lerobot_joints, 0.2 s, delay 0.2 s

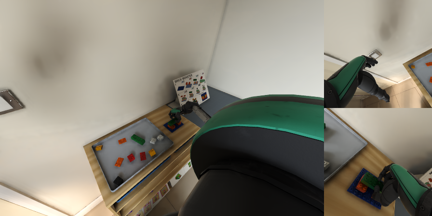R joints 1 42 17 69 59 -51 -31, 439 -574 45, 3 1 -100, 100 -5 3, 8, tips 17 31 107, 18 62 108, 6 45 64, -10 42 57, -22 42 52. L joints 87 22 -46 98 51 -115 51, 494 72 521, 1 1 -100, -100 0 -1, 96, tips 15 12 123, 21 -106 124, 4 -106 125, -13 -107 122, -28 -104 102. Torso joints 372. Base. Head -45 37. Camera 71 -62 644, 55 -57 -61, -71 -70 2
{"right_j1.pos": 1.5, "right_j2.pos": 42.2, "right_j3.pos": 16.9, "right_j4.pos": 69.0, "right_j5.pos": 59.2, "right_j6.pos": -51.1, "right_j7.pos": -31.0, "right_grip.pos": 8, "right_thumb_x.pos": 17.4, "right_thumb_y.pos": 30.8, "right_thumb_z.pos": 106.6, "right_index_x.pos": 18.0, "right_index_y.pos": 62.4, "right_index_z.pos": 107.9, "right_middle_x.pos": 6.3, "right_middle_y.pos": 44.8, "right_middle_z.pos": 64.4, "right_ring_x.pos": -10.4, "right_ring_y.pos": 42.2, "right_ring_z.pos": 57.4, "right_little_x.pos": -22.0, "right_little_y.pos": 41.7, "right_little_z.pos": 52.1, "left_j1.pos": 86.9, "left_j2.pos": 22.2, "left_j3.pos": -46.5, "left_j4.pos": 98.0, "left_j5.pos": 51.3, "left_j6.pos": -114.7, "left_j7.pos": 51.5, "left_grip.pos": 100, "left_thumb_x.pos": 15.1, "left_thumb_y.pos": 12.0, "left_thumb_z.pos": 123.1, "left_index_x.pos": 21.1, "left_index_y.pos": -105.7, "left_index_z.pos": 124.2, "left_middle_x.pos": 4.0, "left_middle_y.pos": -106.2, "left_middle_z.pos": 125.3, "left_ring_x.pos": -12.5, "left_ring_y.pos": -106.9, "left_ring_z.pos": 121.5, "left_little_x.pos": -28.1, "left_little_y.pos": -104.4, "left_little_z.pos": 102.2, "t1.pos": 372.4, "forward.pos": 0.0, "left.pos": 0.0, "turn_left.pos": 0.0, "pan.pos": -45.2, "tilt.pos": 36.8}

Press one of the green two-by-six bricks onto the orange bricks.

{"right_j1.pos": 1.9, "right_j2.pos": 41.9, "right_j3.pos": 16.5, "right_j4.pos": 68.1, "right_j5.pos": 59.2, "right_j6.pos": -50.5, "right_j7.pos": -31.5, "right_grip.pos": 0, "right_thumb_x.pos": 18.5, "right_thumb_y.pos": 35.9, "right_thumb_z.pos": 104.4, "right_index_x.pos": 19.0, "right_index_y.pos": 56.5, "right_index_z.pos": 104.7, "right_middle_x.pos": 6.3, "right_middle_y.pos": 44.7, "right_middle_z.pos": 63.6, "right_ring_x.pos": -10.4, "right_ring_y.pos": 43.1, "right_ring_z.pos": 56.6, "right_little_x.pos": -21.6, "right_little_y.pos": 41.8, "right_little_z.pos": 51.7, "left_j1.pos": 86.9, "left_j2.pos": 22.2, "left_j3.pos": -46.5, "left_j4.pos": 97.8, "left_j5.pos": 51.2, "left_j6.pos": -114.6, "left_j7.pos": 51.4, "left_grip.pos": 100, "left_thumb_x.pos": 15.1, "left_thumb_y.pos": 12.0, "left_thumb_z.pos": 123.1, "left_index_x.pos": 21.1, "left_index_y.pos": -105.7, "left_index_z.pos": 124.2, "left_middle_x.pos": 4.0, "left_middle_y.pos": -106.2, "left_middle_z.pos": 125.3, "left_ring_x.pos": -12.5, "left_ring_y.pos": -106.9, "left_ring_z.pos": 121.5, "left_little_x.pos": -28.1, "left_little_y.pos": -104.4, "left_little_z.pos": 102.2, "t1.pos": 372.3, "forward.pos": 0.1, "left.pos": 0.0, "turn_left.pos": 0.0, "pan.pos": -45.2, "tilt.pos": 36.8}
